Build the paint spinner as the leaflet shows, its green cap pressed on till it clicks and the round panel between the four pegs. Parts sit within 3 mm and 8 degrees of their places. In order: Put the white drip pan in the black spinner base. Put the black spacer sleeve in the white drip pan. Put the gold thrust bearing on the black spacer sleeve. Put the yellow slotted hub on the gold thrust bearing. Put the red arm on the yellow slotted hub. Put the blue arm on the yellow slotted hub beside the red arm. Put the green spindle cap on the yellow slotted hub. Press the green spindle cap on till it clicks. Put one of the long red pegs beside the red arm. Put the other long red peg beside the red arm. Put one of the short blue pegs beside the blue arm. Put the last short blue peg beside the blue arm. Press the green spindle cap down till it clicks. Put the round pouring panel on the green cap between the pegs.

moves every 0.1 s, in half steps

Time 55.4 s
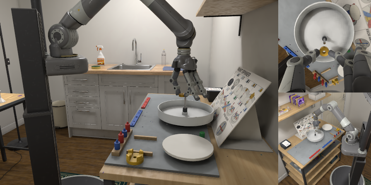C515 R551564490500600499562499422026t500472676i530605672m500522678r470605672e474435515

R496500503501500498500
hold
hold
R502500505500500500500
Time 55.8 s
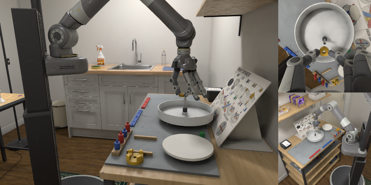C515 R551564491501600500562499421026t500472676i530605672m500522678r470605672e473434515

R509500509502500501500
R515502515
R520504518502500501500
R513506514
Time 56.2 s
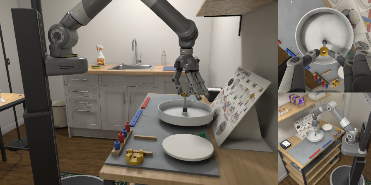C515 R554565493500600501562501421026t500472676i530605672m500522678r470605672e476437516

R505506507503500499500
R498504503
R497502501
R497506501
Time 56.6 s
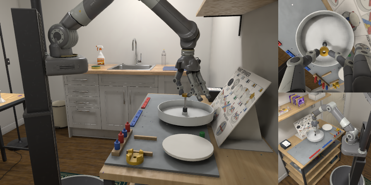C515 R556566494500600502562502421026t500472676i530605672m500522678r470605672e477438515

R497512501
R496514503
R497512501
hold
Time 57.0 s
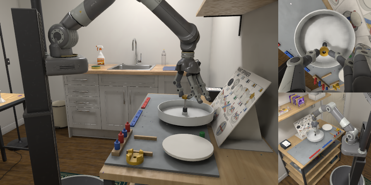C515 R556569494500600502562502421026t500472676i530605672m500522678r470605672e478439515

hold
hold
hold
R496508503
R497520501
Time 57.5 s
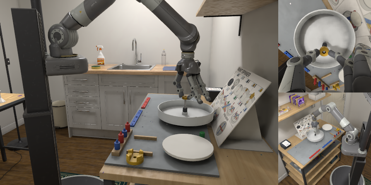C515 R556569494500600502562502421026t500472676i530605672m500522678r470605672e478440515

R497534501
R497544501
R496538503
R495528502
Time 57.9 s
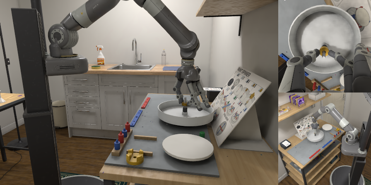C515 R556577494499600502562502421026t500472676i530605672m500522678r470605672e481444514

R496518500
R497512501t500509498i500502499m500490497r500502499
R499506502t500503499i500501500m500496499r500501500
Rt500499500m500501500
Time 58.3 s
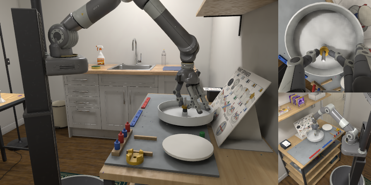C515 R556581494500600502562502421026t500472676i530606671m500522678r470606671e482446514

Rt500498500m500502500
Rt500497500m500503500
Rt500496500m500504500
Rt500493500i500509494m500508500r500509494
Rt500496500i500514489r500514489
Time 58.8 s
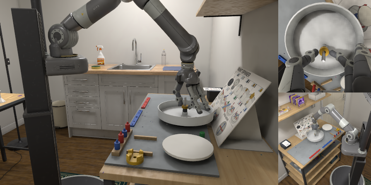C515 R556581494500600502562502421037t500467676i530607671m500528678r470607671e482446514

Ri500511492r500511492
hold
Ri500505496r500505496
Ri500505496r500505496
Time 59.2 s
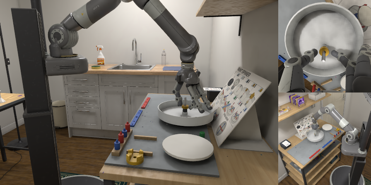C515 R556581494500600502562502421043t500465676i530616665m500532678r470616665e482446514

Ri500505496r500505496
Ri500505496r500505496
Ri500505495r500505495
R496498503t500496500i500505495m500504500r500505495
R495486502t500490500m500511500
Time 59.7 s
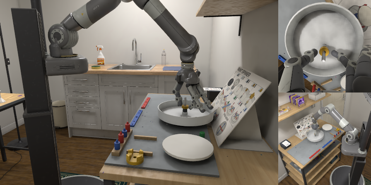C515 R556580494500600502562502421045t500465676i530620661m500533678r470620661e482446514

R493470496500502500500i500503497r500503497
R481460480499512497500t500493500
R467460461499522493500i500503497r500503497
R455478445499530490500i500503497r500506494
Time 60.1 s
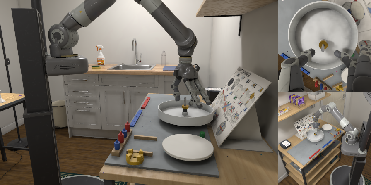C515 R552573490503600502555500416063t500456676i530618663m500542678r470618663e477439513

R452500439499534490500i500503497
R451512436499534490500i500503497
R451512436499534490500
R450512438499536490500i500505496
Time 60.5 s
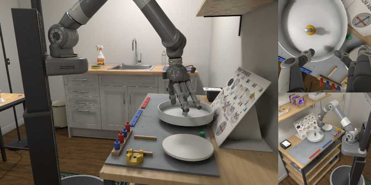C515 R542574475511599499530496405064t500455676i530615665m500543678r470619662e471434508

R450512438499536490500i500506495
R448512437499536490500
R450512438499534490500i500505496
R450512438499534490500i500505496
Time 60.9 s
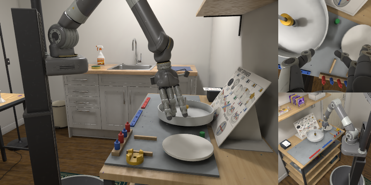C515 R532577461517598495503494400064t500455676i530619662m500543678r470619662e467431502

R450512438497536489500i500505496
R450510438497536489500i500504496
R450512438499534490500
R450512438499534490500i500503497
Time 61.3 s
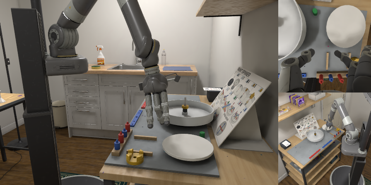C515 R521579446522597488475494403064t500455676i530621660m500543678r470619662e462430494

R451512436500536488500i500503497
R450512438498536487500
R450512438497534489500
R450512438499534490500i500503497r500503497
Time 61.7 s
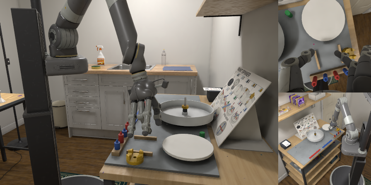C515 R511582432526594480449496414064t500455676i530620661m500543678r470619662e456431484

R452512439499536490500
R452512439499536490500i500503497r500506495
R450512438497534489500i500503497
R452514439497532489500r500508493
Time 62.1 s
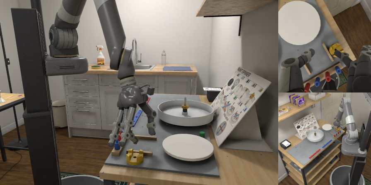C515 R500584417526592472428500431064t500455676i530619662m500543678r470622660e448433473

R457516446499530490500i500503497r500503497
R471522466499522493500i500503497
R484524484499510497500i500503497
R493518496498504499500
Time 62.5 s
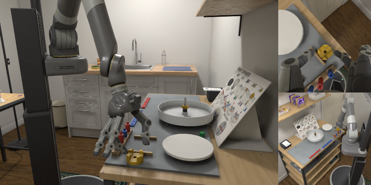C515 R494588409526591467417503444064t500455676i530616664m500543678r470624657e442437464

R496506500i500505496
Ri500506495
Ri500505496
Ri500505496
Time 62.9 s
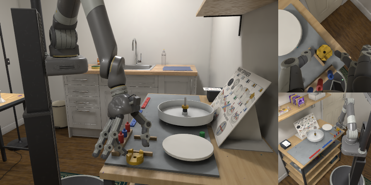C515 R494589409526591466417503444064t500455676i530619662m500543678r470624657e442438464

Ri500505496
R496504503501500498500i500505496
R494510503
R492518502
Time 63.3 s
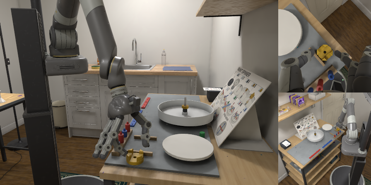C515 R494590409526591467417504444064t500455676i530623658m500543678r470624657e441438462

R495526502i500502498
R496524503
R496518503
R495510502
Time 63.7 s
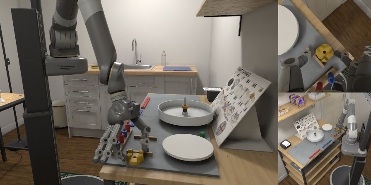C515 R494594409526591467417504444064t500455676i530623659m500543678r470624657e440442459

Rt500504500i500502498m500496500
Rt500505500m500495500
Rm500495500
Rt500505500m500495500
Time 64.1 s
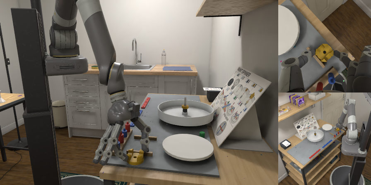C515 R494594409527590467417504444059t500457676i530622659m500539678r470624657e439442458

Rt500505500m500495500
Rt500501500m500499500
Rt500504499i500501499m500495499r500498501
Rt500508498i500498502m500489497r500493506
Rt500512498i500494505m500485497r500493506
Ri500492507m500487497r500492506
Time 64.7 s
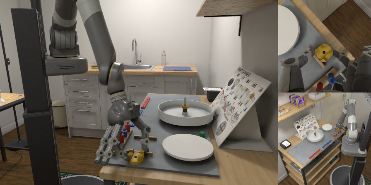C515 R494595409527590467417505444055t500457676i530620661m500535678r470621660e439442458

Ri500491506m500487497r500492506
Ri500493505r500492506
Ri500493505r500492505
R493504501i500492505r500492505
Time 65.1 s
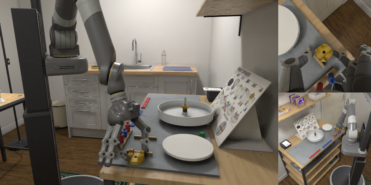C515 R494595409527590467417504444054t500457676i530610669m500535678r470610668e439442458

R495492502i500496503r500492505
R497474505i500499500r500492505
R509452521t500511498i500499500r500492504
R520440543i500501499m500486497
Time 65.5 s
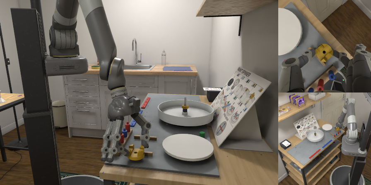C515 R494591409527591467417504444054t500458676i530605672m500536678r470601674e441437463

R534450567
R543466583r500497501
R549476589
R548478586
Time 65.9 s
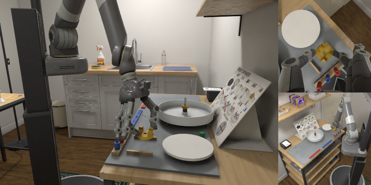C515 R504580427527590467417504444054t500458676i530602674m500536678r470595676e450428481

R542480581
R537482573
R534484567
R532484561
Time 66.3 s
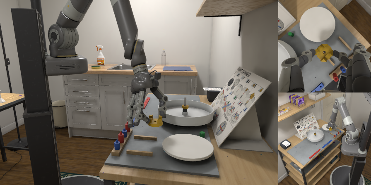C515 R514575443526591467417504444054t500458676i530602674m500536678r470595676e459425500

R532486561
R531486563e542514601
R532484566e534516599
R534482567e527518595
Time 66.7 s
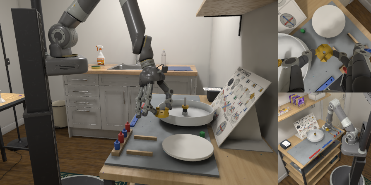C515 R522571457526591467417504444054t500458676i530602674m500536678r470595676e466425522

R542482573e521522598
R547480583e515524600
R550476592e510524602
R549474593e507528600
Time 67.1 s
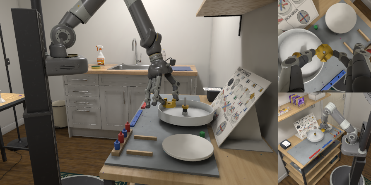C515 R531567471526591467417504444054t500458676i530602674m500536678r470595676e467428544

R550476592e502534595
R551476590e500538587
R550476587e499536577
R546480583e499536564
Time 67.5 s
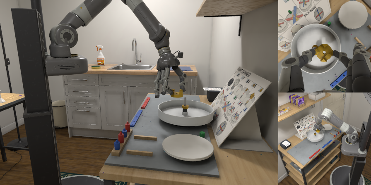C515 R544560494526591467417503444054t500458676i530602674m500536678r470595676e464434565

R533494564e506534542
R516512537e515528518
R506516515500500500500e519518499
Re514510492
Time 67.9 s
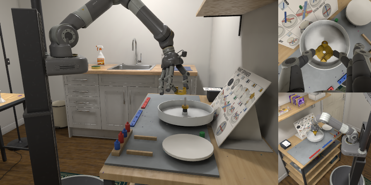C515 R550561503526591466417503445054t500458676i530602674m500536678r470595676e465439572

hold
hold
hold
hold
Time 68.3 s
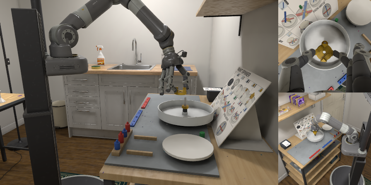C515 R550561503526591466417503444054t500458676i530602674m500536678r470595676e465439572

R498500499
R498500499
hold
hold
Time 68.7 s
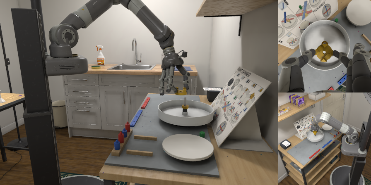C515 R550561503526591467417503444054t500458676i530602674m500536678r470595676e465439571

R503500495
R509500484501500498500
R516502472
R518504467501500498500
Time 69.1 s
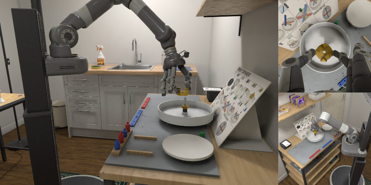C515 R552561499526591467417504444054t500458676i530602674m500536678r470595676e467439569

R513506477
R503506490499500497500
R497504498
R496502503
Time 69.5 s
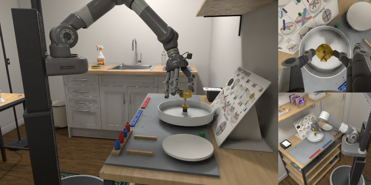C515 R555563495527590467417505445054t500458676i530602674m500536678r470595676e470440566

R497506501
R497512501
R497514501
R496512503
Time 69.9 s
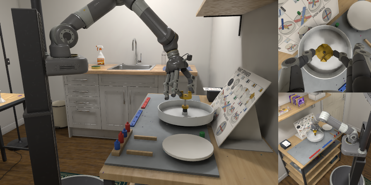C515 R555565495527590467417505444054t500458676i530602674m500536678r470595676e471441566

R496506503
hold
hold
R497512501
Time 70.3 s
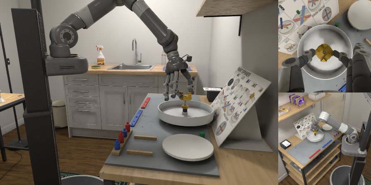C515 R555566495527590467417505445054t500458676i530602674m500536678r470595676e471442565

R496524503
R498532503
R498534503
R497528501
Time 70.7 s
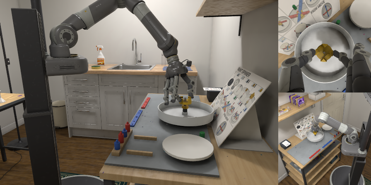C515 R555572496527590467417505445054t500458676i530602674m500536678r470595676e474445565

R497518501t500508499i500504497m500489498
Rt500503500i500502499m500496500
Rt500499500i500501500m500501500
Rt500498500m500502500
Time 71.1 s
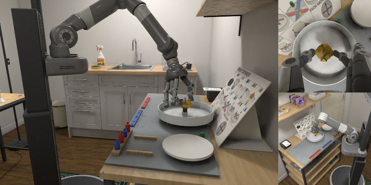C515 R555574496527590467417505445056t500458676i530602674m500537678r470595676e475446564

Rt500497500m500503500
Rt500496500i500499500m500503500
Rt500497500i500504498m500504500r500505497
Rt500499500i500513492r500515492
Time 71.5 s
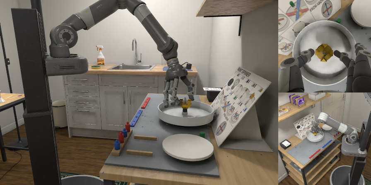C515 R555575496527590467417505445064t500454676i530604673m500541678r470597675e475446564

Ri500515490r500520488
Ri500515489r500517490
Rr500512491
Ri500506494r500509493
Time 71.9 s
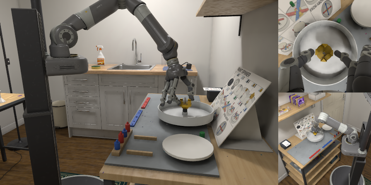C515 R555575496527590467417505445065t500454676i530620661m500542678r470618662e475446564

Ri500505496r500508494
Ri500505496r500505496
R497492501r500502498
R497484501i500503497
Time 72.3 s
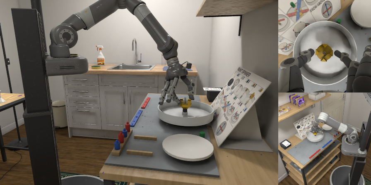C515 R555573495527590467417505444065t500454676i530624658m500542678r470624658e475446564

R496480503r500501499
R496482503
hold
R497498501
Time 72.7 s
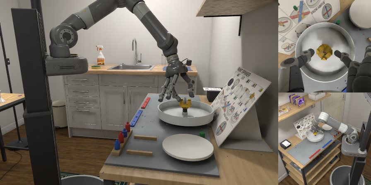C515 R555570496527590467417505444065t500454676i530624657m500542678r470625657e473444565

hold
hold
Rm500501500
Rt500493503m500508502
Rt500478505m500523504
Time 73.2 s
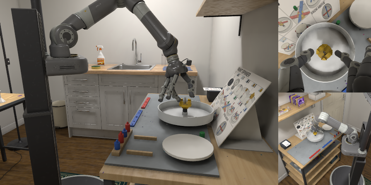C515 R555570496527590467417505444073t500451677i530624657m500547679r470625657e473444565

Rt500464503m500535502
Rt500461498m500534499
Rt500474496m500526496
Rt500486496
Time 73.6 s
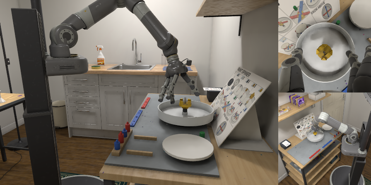C515 R555570496527590467417505445147t500414678i530624657m500584680r470625657e473444565

Rt500492497
Rt500496498
Rt500502499m500497500
R497496501t500512500m500489500
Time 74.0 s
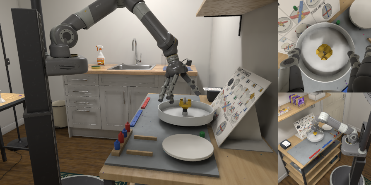C515 R555570496527590467417505445152t500410676i530624657m500587679r470625657e473444565

R496492503m500489500
R494488506t500510499m500490499
R491488511502502501500t500508499m500490499
R488494521503506502500t500507500m500489500
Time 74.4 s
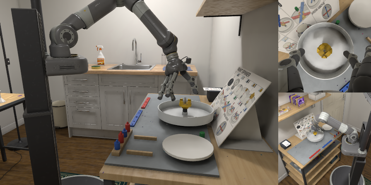C515 R554568497527591467416505446125t500423676i530624657m500572678r470625657e471443566

R484504530504508500500t500506500m500488500
R480510537504510500500t500507500m500488500
R479512538505510503500t500507500m500488500
R478514540505510503500t500508500m500488500
